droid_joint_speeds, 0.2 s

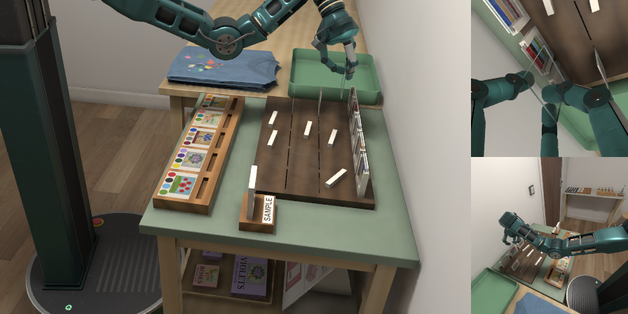R joints -3 57 77 -37 -102 -119, 687 -27 180, 28 5 -96, -33 94 -5, 20, tips 0 -27 152, 0 0 146, -24 14 153. Torso joints 561. Base. Camera 376 -1119 649, 4 83 -56, 100 -2 3

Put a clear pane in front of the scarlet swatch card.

[0.06, 0.38, -0.65, 0.12, 0.21, 0.15, 0.85, 0.000, 0.000, 0.000, 0.000, 0.000, 0.000, 0.000, 0.000, 0.000, 0.000, 0.000, 0.000, 0.00]
